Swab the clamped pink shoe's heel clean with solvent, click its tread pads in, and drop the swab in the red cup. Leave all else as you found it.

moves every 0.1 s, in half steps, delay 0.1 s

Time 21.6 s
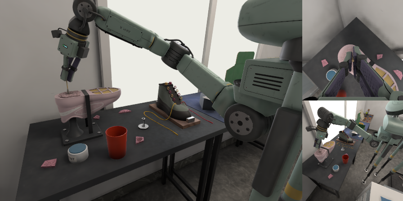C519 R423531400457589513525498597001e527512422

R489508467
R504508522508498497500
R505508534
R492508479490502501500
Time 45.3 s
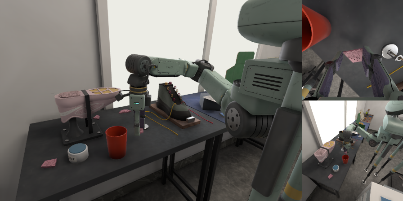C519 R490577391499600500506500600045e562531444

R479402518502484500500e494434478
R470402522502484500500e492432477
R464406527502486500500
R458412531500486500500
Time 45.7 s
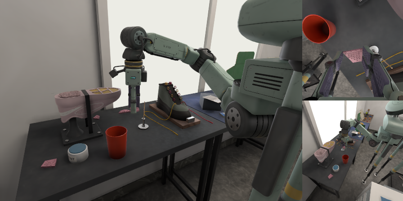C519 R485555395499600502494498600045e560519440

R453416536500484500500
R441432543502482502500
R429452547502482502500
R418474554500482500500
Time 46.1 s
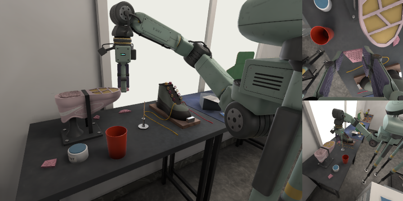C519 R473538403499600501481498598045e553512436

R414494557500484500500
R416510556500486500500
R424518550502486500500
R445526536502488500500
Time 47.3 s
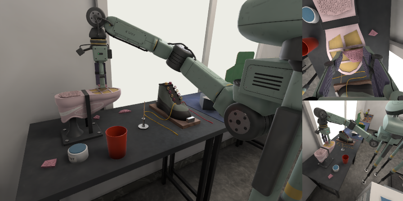C519 R449541419500600500465500593047e532515428

R500510504
R500512502
R500510500
R500508500
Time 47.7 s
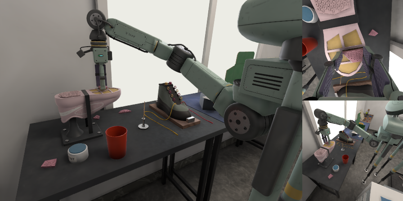C519 R449544419500600500464500593047e533516429

R500506500
R500508500
R500512500
R500518500
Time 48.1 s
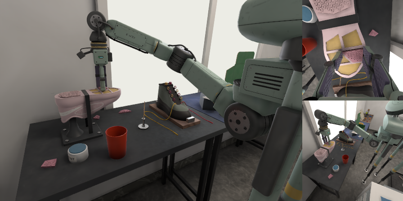C519 R449545419500600500464500593048e533517429

R500522500
R500528500
R500530500
R500516500
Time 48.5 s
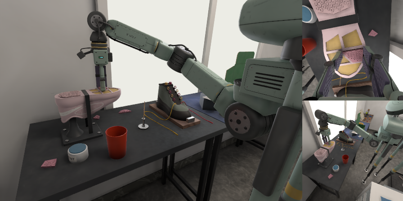C519 R449545419499600501465499594048e533517429

R500502502
R500500500
R500500500
hold
hold
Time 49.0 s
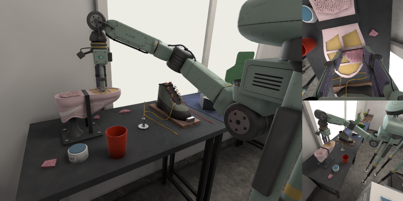C519 R449544419500600500464500593047e533517429

R500504500
R500510500
R500516500
R500520500
R500524500
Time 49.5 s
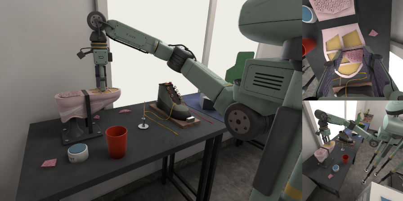C519 R449545419499600500464499593048e533517429

R500528500
R500534500
R500538502
R500542502
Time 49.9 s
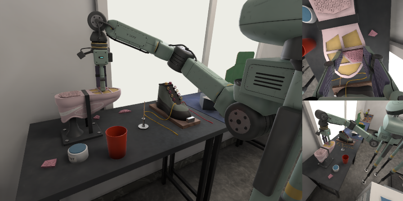C519 R449545419499600501465499594048e533517429

hold
R500522500
R500502500
R500498500
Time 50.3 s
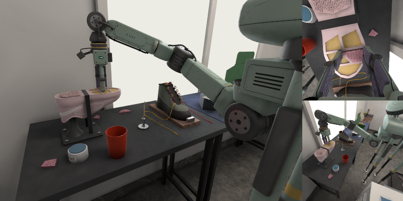C519 R449545419500600500465500594048e533517429

hold
hold
R500498500500500500510
hold
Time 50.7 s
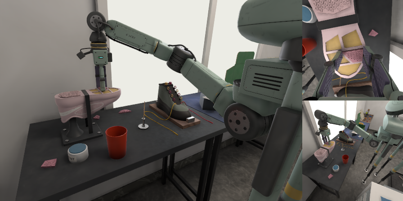C519 R449545419500600500465499594047e533517429

hold
hold
R500502500
hold
hold
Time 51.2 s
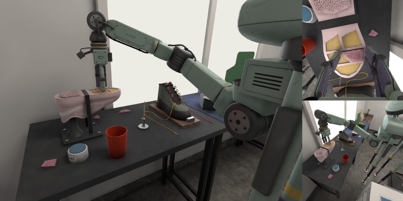C519 R449545419500600500465500594058e533517429

hold
R500484500
R502466504
R506466526
R512478551498498500497
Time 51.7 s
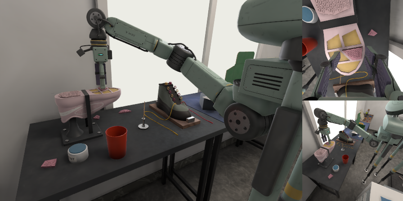C519 R449541420500600500465500594058e533515428

R516488577
R521496591500498500496
R525518592500498500500
R527540588500498500500
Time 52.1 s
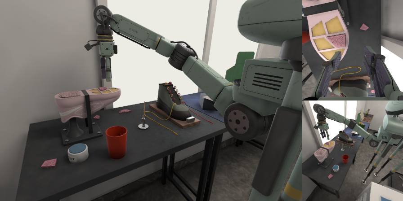C519 R453538435500600499463501593053e535514429

R528562574502498500500
R529578560502498500497
R528586552502498500500e542532531
R528588548502498500500e542530527
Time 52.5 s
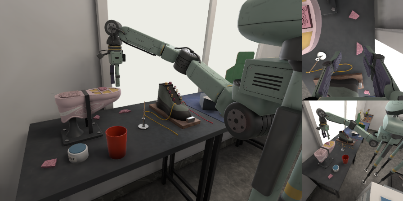C519 R459550451500600499462501592050e542521436

R525592540e538536525
R521594535500498500500e530544524
R514592525
R507580514
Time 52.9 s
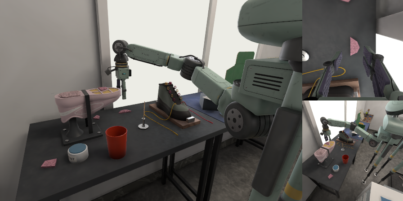C519 R465571461500600500460500592050e551529441

R504560506500500500497
R502536504
R500514500
R500506500
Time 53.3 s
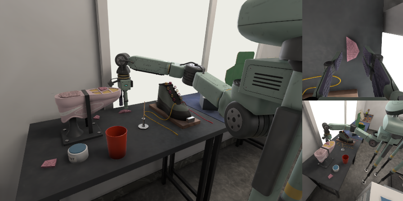C519 R466584463500600500460500592047e553536443

hold
hold
hold
hold
R502510500
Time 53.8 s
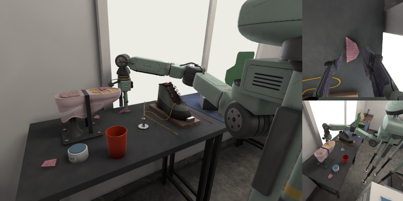C519 R466585463500600500460500592047e553536443

R502522500500500500497
R502524502
R500518502
R500510500
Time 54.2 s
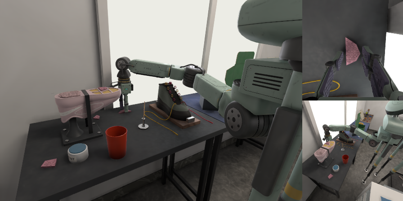C519 R466589463500600500460500592044e554538444

hold
hold
R500498500500500500480
hold
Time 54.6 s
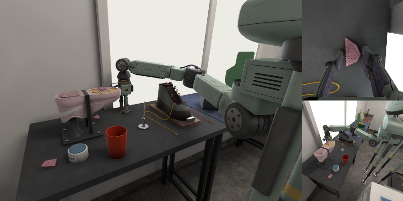C519 R466590463500600500460500592044e554538444

R500500500
hold
hold
hold
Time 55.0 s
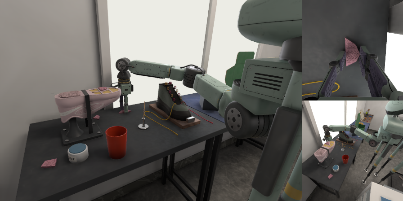C519 R466590463500600500460500592032e554538444

hold
R500500500500500500490
hold
hold
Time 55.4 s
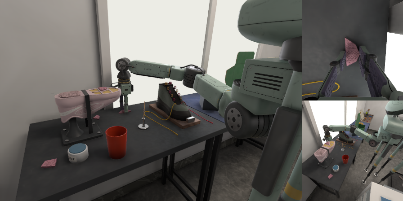C519 R466590463500600500460500592031e554538444

hold
hold
R500478500500508500500
R500456500500518500500
R500442496500526500500
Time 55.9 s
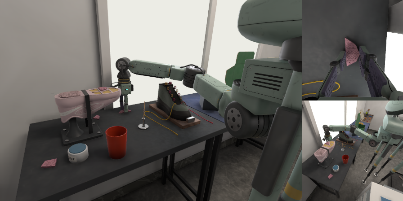C519 R466588463500600500463500593030e554537444

R499436492500532500500
R499432488500536500500
R501434482500536498500
R502436476500536498500
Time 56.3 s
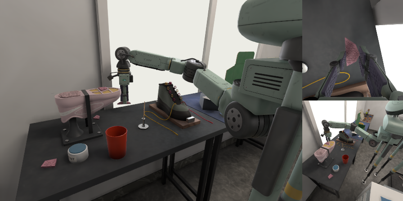C519 R466574461500600500485500599030e553530442

R502434472500536500500
R501434466498536500500
R503436462498536500500
R503436458500536498500
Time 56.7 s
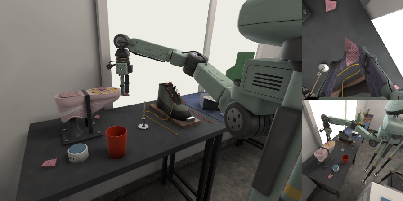C519 R466561456500600500509500600030e552522440

R503438458500536498500
R501442456498536500500
R498448452498536500500
R496456448500534500500
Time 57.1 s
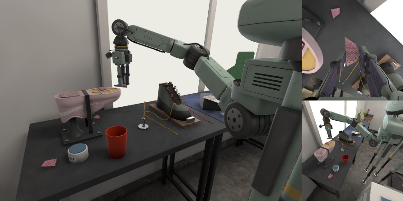C519 R467546446500600499540501592030e552513436

R492462444500534500500
R489474439500536500500
R487486433500536500500
R485500435500536500500
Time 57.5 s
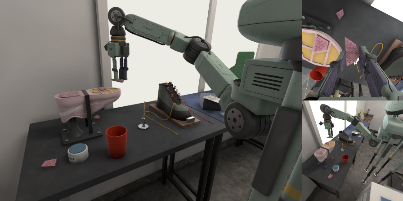C519 R465538433500600499563500578030e550507432

R486512445500536500500
R489520461500534500500e494502498
R494522478500528500500e494516506
R497516492500516500500e496514506
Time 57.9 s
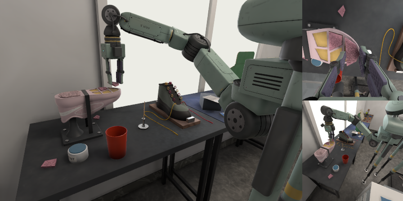C519 R462539421500600500581500558030e548505430

R500504498500506500500e500506504
Re500502502
R500500500
hold
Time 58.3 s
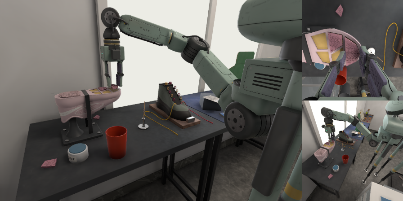C519 R462541420500600500585500552032e548507431

hold
R500506500
R500512500
R500512500
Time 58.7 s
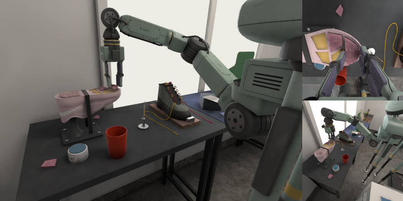C519 R462542420500600500585500552032e548507431

R500508500
R500506500
R500506500
R500510500
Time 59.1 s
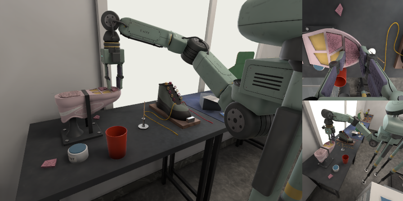C519 R462544420500600500585500552032e548508432

R500512500
R500516502
R500522502
R500526502
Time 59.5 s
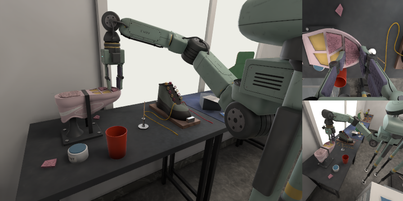C519 R462544420500600501585500552032e548508432

R500530502
R498534502498500498500
R498538502
R498542502
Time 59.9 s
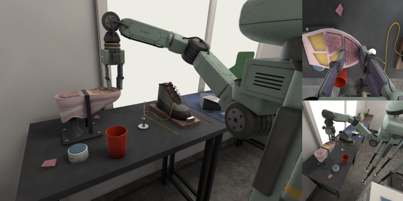C519 R462545420499600500585500552032e548508432

hold
R498524502
R500504502
R500500502
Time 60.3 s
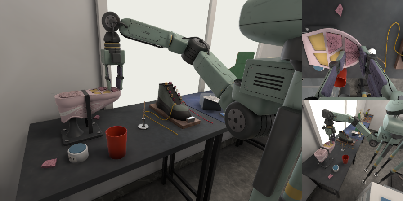C519 R462545420500600500585500552032e548508432

hold
hold
R498500502500500500510
R498500502500500500509
hold
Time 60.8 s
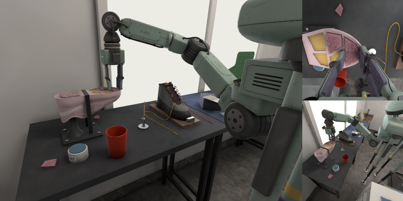C519 R462544420500600500585500552033e549508432

hold
hold
hold
R500484498
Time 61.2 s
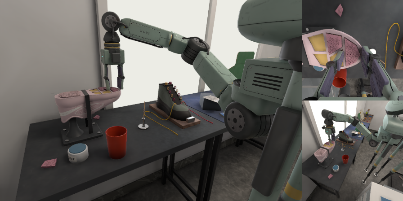C519 R462544420500600500585500552041e548508432

R499466492500502500500
R492464471500504500500
R482474447502506500503
R470486426502508500503e452502480
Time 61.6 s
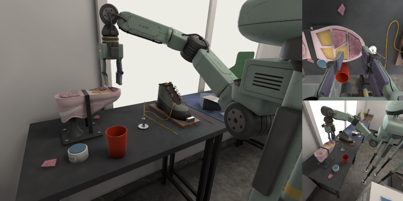C519 R461538416500600500587500550041e547505430

R465492410502508500500e442510478
R461502407500506500500
R457510407500506500500
R453522413500506500500
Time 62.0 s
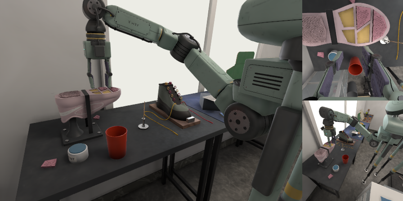C519 R453537396500600502589499545044e535505424

R450534418498506500504
R448546424498506502500
R447554430
R447558436500504502500
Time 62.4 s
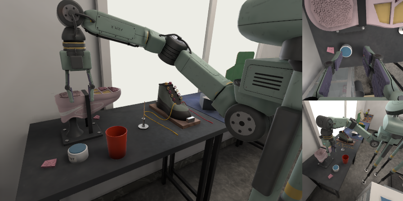C519 R441546378500600501591499541048e522506415

R445564440498504500503
R443568442498504500500
R446572446
R454576451500502502500
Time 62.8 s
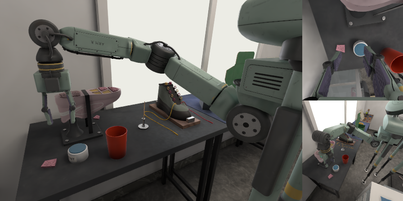C519 R429560365501600501592499538051e510513406

R461580461498504502500
R470586470498504502500
R481580483
R491560491500502502500
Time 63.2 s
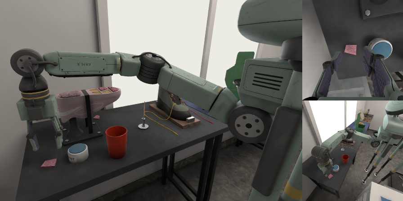C519 R422576357501600500593499536051e501522400

R498536496
R500516500
hold
R500500502
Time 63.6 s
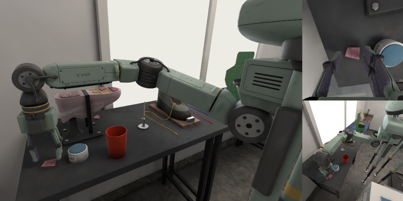C519 R421585356500600500594500535051e500526400

hold
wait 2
R498510500
R498522500500502500497
R498524500
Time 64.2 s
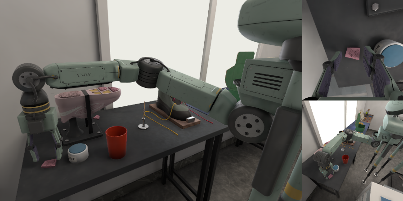C519 R421586356500600500594500535051e500527400

R498518500
R500510500
hold
hold
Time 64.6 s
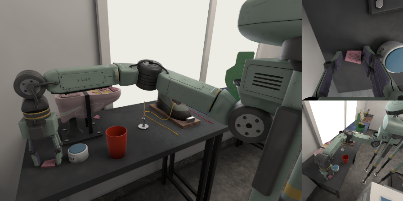C519 R420590356500600500594500535048e499529400

R500500500500500500480
hold
hold
hold
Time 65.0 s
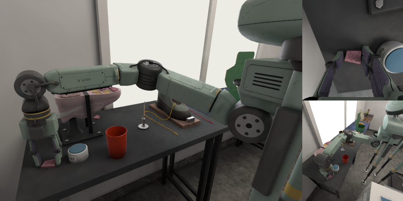C519 R420590356500600500594500535040e500529400

hold
hold
hold
R500500500500500500490
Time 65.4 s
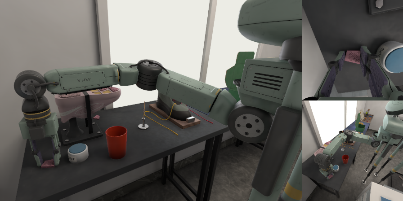C519 R420590356500600500594500535036e500529400

hold
hold
hold
hold
R500478500500492500500
